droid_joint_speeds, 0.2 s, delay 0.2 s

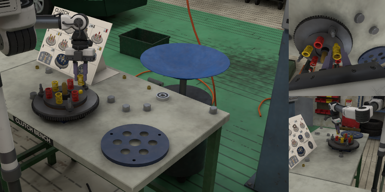R joints -97 81 96 130 -93 -92 -85, 515 145 131, -15 -19 -97, 78 -63 1, 25. Torso joints 667. Base. Camera -92 -1151 820, 51 71 -48, 82 -57 1

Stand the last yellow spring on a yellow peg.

[0.00, 0.00, 0.01, -0.01, 0.00, 0.00, 0.00, 0.86, 0.000, 0.000, 0.000, 0.00]
